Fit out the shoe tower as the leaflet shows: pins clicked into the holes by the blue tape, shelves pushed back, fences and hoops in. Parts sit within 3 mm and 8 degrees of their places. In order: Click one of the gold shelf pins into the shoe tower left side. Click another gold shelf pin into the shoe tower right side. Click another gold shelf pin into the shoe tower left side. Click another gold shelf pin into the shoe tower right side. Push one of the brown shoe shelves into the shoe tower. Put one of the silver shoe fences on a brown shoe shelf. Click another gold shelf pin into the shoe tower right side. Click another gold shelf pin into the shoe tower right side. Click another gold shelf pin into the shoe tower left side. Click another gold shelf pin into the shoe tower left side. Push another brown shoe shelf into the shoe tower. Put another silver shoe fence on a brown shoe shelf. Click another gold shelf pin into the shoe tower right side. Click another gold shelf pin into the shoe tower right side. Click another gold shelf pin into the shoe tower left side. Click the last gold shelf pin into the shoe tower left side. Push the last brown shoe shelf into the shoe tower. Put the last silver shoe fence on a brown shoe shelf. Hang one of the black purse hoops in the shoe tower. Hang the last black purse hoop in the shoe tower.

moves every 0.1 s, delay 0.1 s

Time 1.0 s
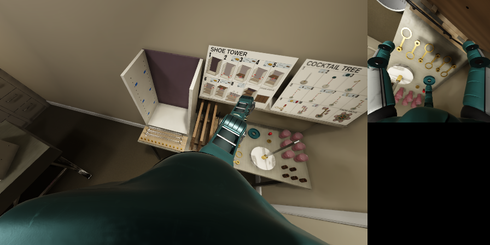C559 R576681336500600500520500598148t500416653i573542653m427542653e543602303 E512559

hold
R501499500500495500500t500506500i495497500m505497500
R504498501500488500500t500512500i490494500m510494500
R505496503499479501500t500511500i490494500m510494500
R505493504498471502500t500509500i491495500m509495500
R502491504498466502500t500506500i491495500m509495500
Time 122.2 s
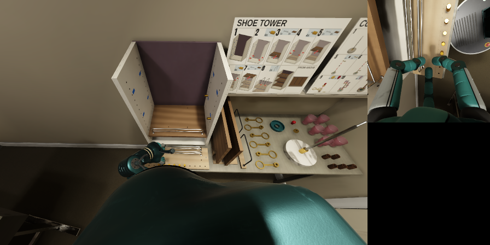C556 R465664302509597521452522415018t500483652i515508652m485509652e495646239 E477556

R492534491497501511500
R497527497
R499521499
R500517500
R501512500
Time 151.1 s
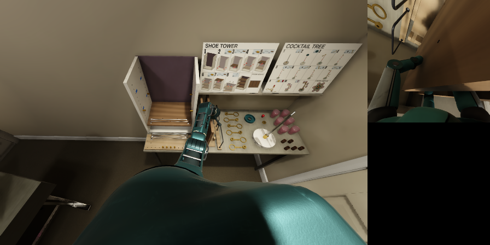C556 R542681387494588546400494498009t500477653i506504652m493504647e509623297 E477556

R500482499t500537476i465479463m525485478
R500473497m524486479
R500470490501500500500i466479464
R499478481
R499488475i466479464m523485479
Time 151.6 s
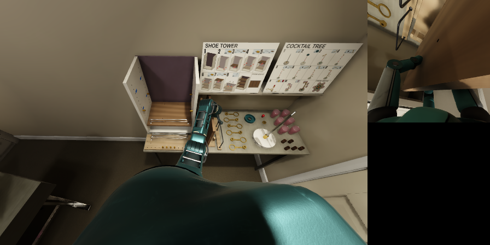C556 R542672384494588546400494499007t500477653i505503651m494503647e509625294 E477556

R500494470i467479464m523485479
R500493468t500536477i465480462m526485475
R499493466
R498493467
R499489467
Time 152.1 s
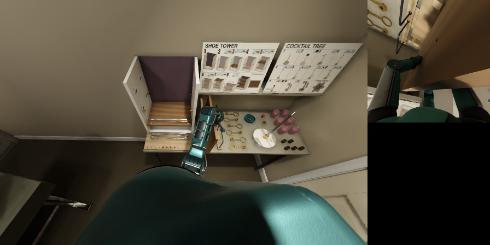C556 R541669366494588546400494499006t500477653i504503651m494503647e506636279 E477556

R500485469
R500480472
R500477473
R501476471502503502500
R503477467503507504500
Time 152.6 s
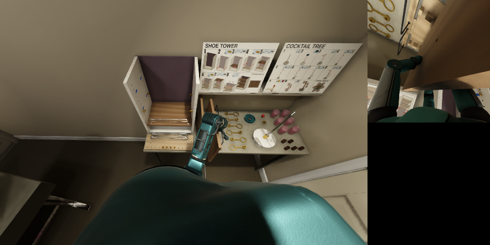C556 R541661352494588547400493499006t500477653i504503651m494503647e505639271 E477556

R507479459505513508500
R509481454507518512500
R509485454508520516500
R508488458509520517500
R507490461510520517500
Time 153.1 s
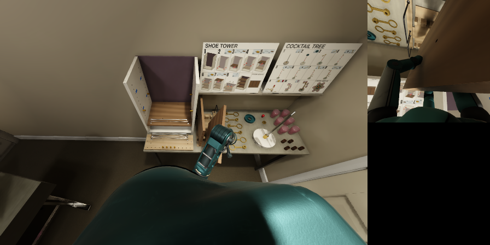C556 R545653330491581559407472525006t500477653i504503651m494503647e505643260 E477556

R506491463510520517500
R504492465511519517500
R503492467513518517500
R501491468514517517500
R500490469515516517500
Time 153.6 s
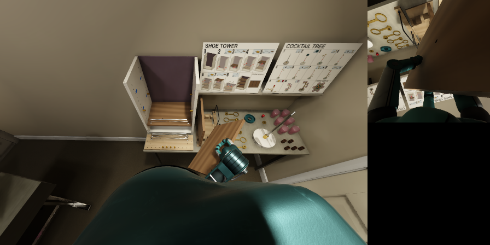C556 R547648312492563577434439544006t500477653i504502651m494503647e501645248 E477556

R498489471517515517500
R495488473518513516500
R490486477519510516500
R485485482520506515500
R478487490520501514500
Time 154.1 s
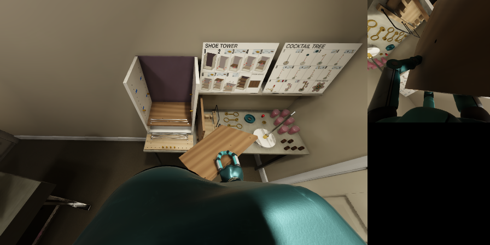C556 R545642298499535594467411532006t500476652i504502651m494503647e489646240 E477556

R470489498518496512500
R460495508512490510500
R453501516507485508500
R449506522501482506500
R448509526497482505500
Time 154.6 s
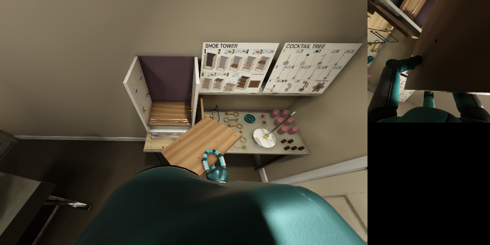C556 R525639301480513597482402510007t500476652i504502651m494503647e476644239 E477556

R452510529496486504500
R458510530495491503500
R464509530494495502500
R468508529494499501500
R470506528494502501500
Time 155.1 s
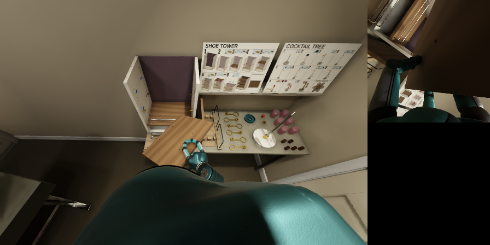C556 R501646317462523590484403518007t500476652i504502651m494503647e477643228 E477556

R471505526494505500500
R472503523495507499500
R473501520496509498500
R475500515498512498500
R477499510500513498500
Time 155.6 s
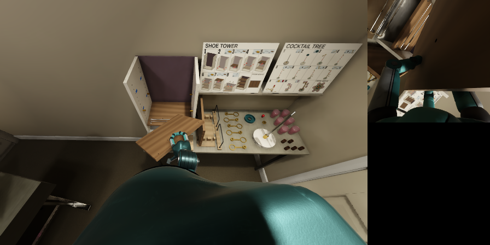C556 R485650330478536591484407533007t500476652i504502651m494503647e492645226 E477556

R480498504501514498500
R481497500502515499500
R482498495505515500500
R483498492507515500500
R486498489509515501500
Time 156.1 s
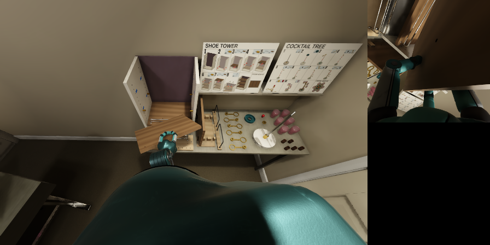C556 R476650330502534594489407534006t500476652i504502651m494503647e497645229 E477556

R487499486511514501500
R489499484514513502500t500537478m526484474
R491499483516512502500
R493499481518511502500
R494499480519510503500
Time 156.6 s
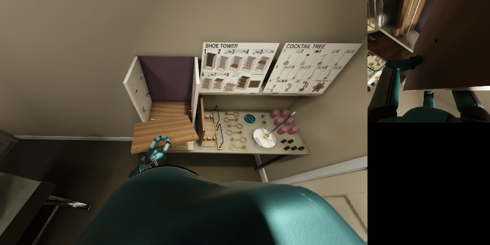C556 R470650323526514596496401515007t500476652i504502651m494503647e504645231 E477556

R497499481521509504500
R499499483522507504500
R500499489519505503500
R501498496514503502500
R501498504
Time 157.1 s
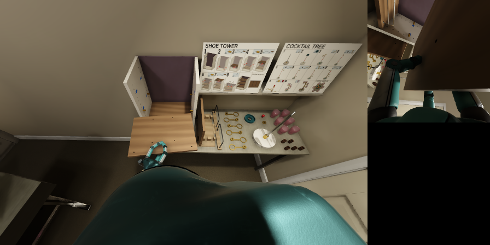C556 R469650315539485591501401483007t500476652i504502651m494503647e508644235 E477556

R502498509504501501500
R501498507
hold
hold
hold
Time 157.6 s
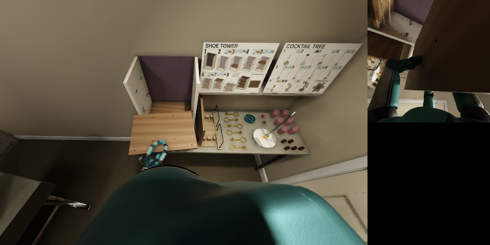C556 R469650318540482590502402480007t500476652i504502651m494503647e507644234 E477556

hold
R501497499
R501497499
hold
hold
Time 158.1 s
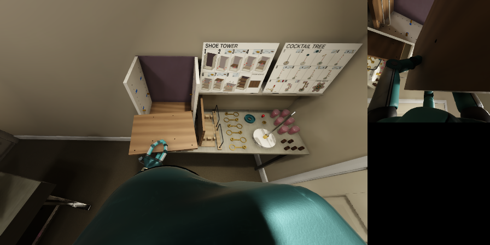C556 R470650317540482590502402480007t500476652i504502651m494503647e507644234 E477556

R500497503502501499500
R500497507501503499500
R500497510501503499500
R500498512502503499500
R500498513
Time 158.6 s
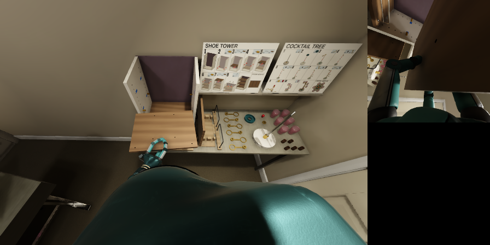C556 R470649321542483589500402481007t500476652i504502651m494503647e504645235 E477556

R500497512
R501497509502501501500t500536479m527484474
R500498506502502500500
R499498504502503500500
R500498504502503500500m527483473
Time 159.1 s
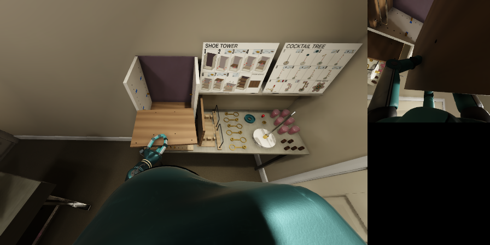C556 R469649326545483587499402481007t500476652i504502651m494503647e499646237 E477556

R500498506502503500500
R500498509503503500500
R500498512
R499498514502501500500
R497498515502501500500
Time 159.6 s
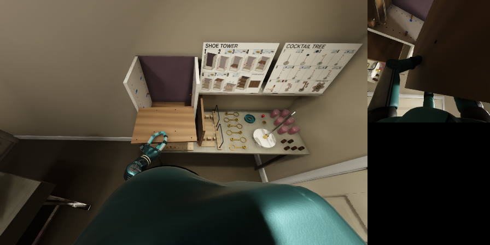C556 R469649331549482585498402481007t500476652i504502651m494503647e495646240 E477556

R496497514502502500500
R497497508
hold
R501498499
hold
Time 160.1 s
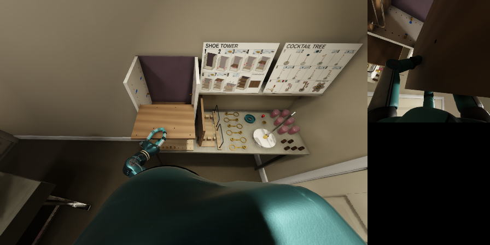C556 R468649336551483584497402482007t500476652i504502651m494503647e490646243 E477556

R501498501m527483473
R501498509501500500500m527483473
R500497520500500500500m527483473
R500497531499500500500m527483472
R500498539498500500500m527483472
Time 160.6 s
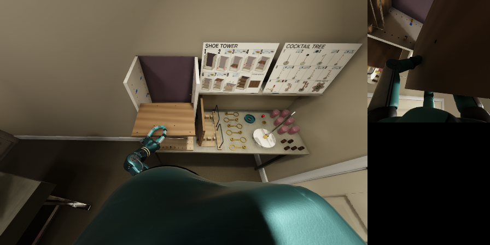C556 R468649342551485585498401484007t500476652i504502651m494503647e488646245 E477556

R501498543497501500500m527483472
R502497543496500500500m527483472
R501497543496500500500m527483472
R501497543497500500500m527483472
R501498541497500501500m527483472
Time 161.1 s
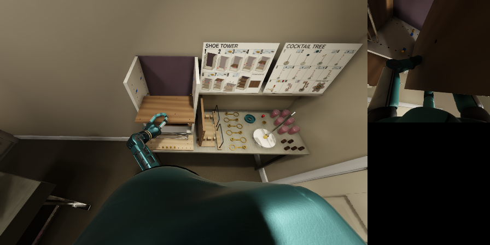C556 R468650365551493586497400494007t500476652i504502651m494503647e478643260 E477556

R501498538498500501500m527483472
R501498537498500500500m527483472
R501499536498499500500m527483472
R501503532499499500500m527483472
R501509527499500500500m527483472
